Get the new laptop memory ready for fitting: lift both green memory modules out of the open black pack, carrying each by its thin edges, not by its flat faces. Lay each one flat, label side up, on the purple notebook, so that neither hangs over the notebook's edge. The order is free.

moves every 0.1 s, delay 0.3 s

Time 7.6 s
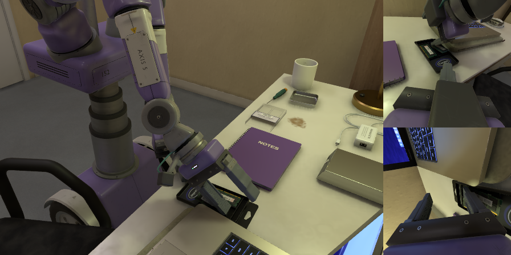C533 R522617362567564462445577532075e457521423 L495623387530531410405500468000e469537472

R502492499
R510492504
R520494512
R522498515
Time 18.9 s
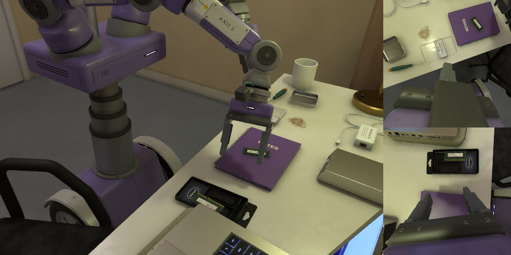C533 R524614392480587454407497536075e475530445 L541594473522586455411499455000e504483537

R475508465500506501500
R481510475500505501500
R488511485500504501500
R494509493500503501500
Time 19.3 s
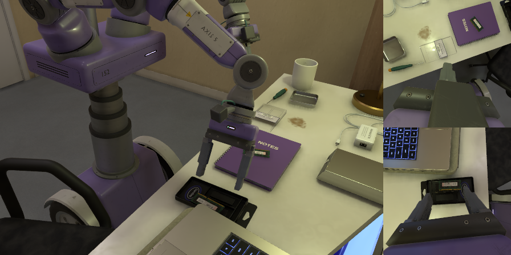C533 R511615374474587457411495545075e469530435 L541594472522587455411500455000e504483537

hold
R500501500
hold
hold
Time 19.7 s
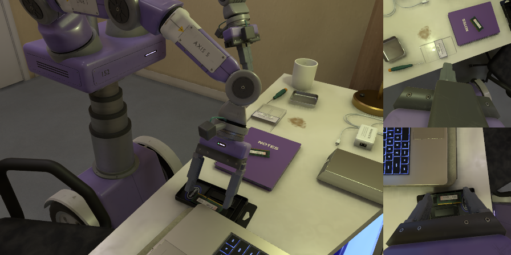C533 R506619368470586459414494550075e467537430 L541594472522587455411499455000e504483537

R498505500500504500500
R497510499500507500500
R498511500
R499508500500501500500
R499505500
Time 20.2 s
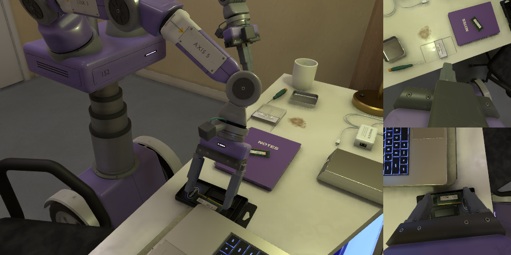C533 R505620368469586460415494552075e467539430 L541594473522586455411500455000e504483537

R500504500
hold
R500502500
R500502500500500500497
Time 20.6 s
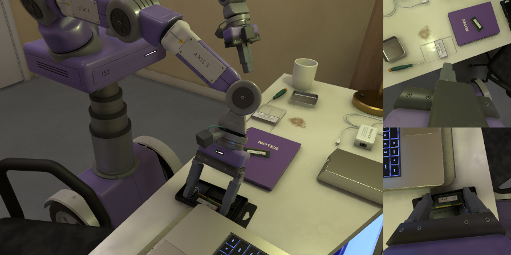C533 R505624368468586461417494555075e467544430 L541594473522587455411499455000e504483537

hold
hold
hold
hold
R499502500501500501497
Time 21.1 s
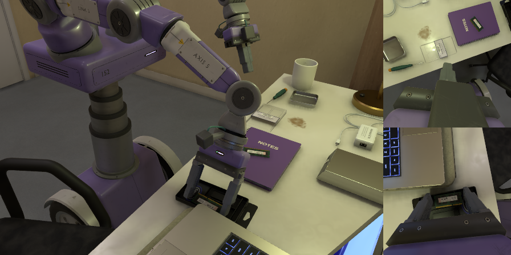C533 R505624368468586461417495556075e467544430 L541594473522586455411500455000e504483537

hold
R499502501500500500497
hold
R499502500501500500497
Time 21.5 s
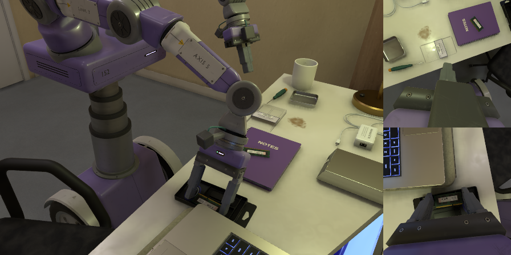C533 R505624368468586461417494555069e467544430 L541594473522586455411499455000e504483537

R499501500
R499499500
R500496500
R500491500
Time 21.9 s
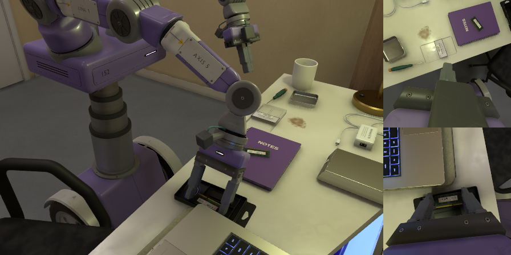C533 R505624368468587461417494555067e467544430 L541594473522586455411499455000e504483537

R500488500
R500491500
hold
hold
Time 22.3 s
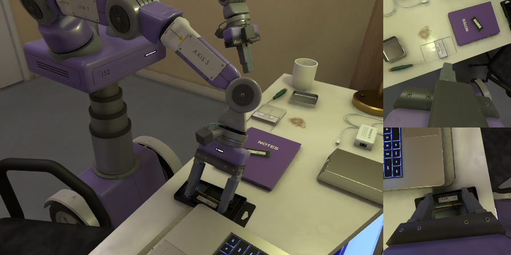C533 R505621368468587462417494555067e467542430 L541594472522587455411499455000e504483537

hold
R506492506499497500500
R513485514499494499500
R522485523499492499500
R528491530500492499500
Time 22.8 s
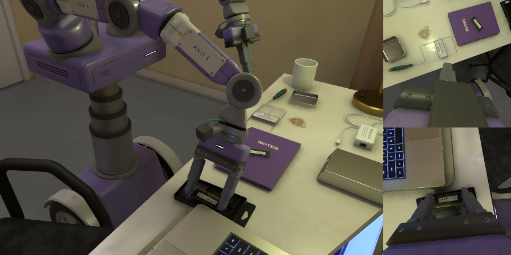C533 R505620368468587462417494555067e467540430 L541594472522587455411500455000e504483537

R531495533500492499500
R531498534500492499500
R531500534499492499500
R530503534499492498500
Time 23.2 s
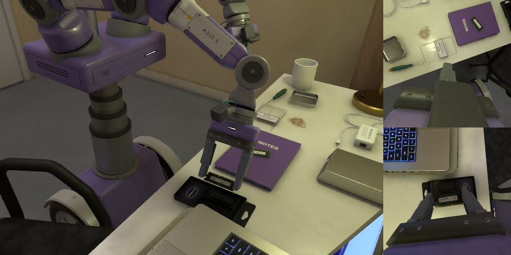C533 R514614377474587457411496546067e470532435 L541594473522586455411500455000e504483537

R528507531500492498500
R524510526500493499500
R517512518500494499500
R511513511500494499500
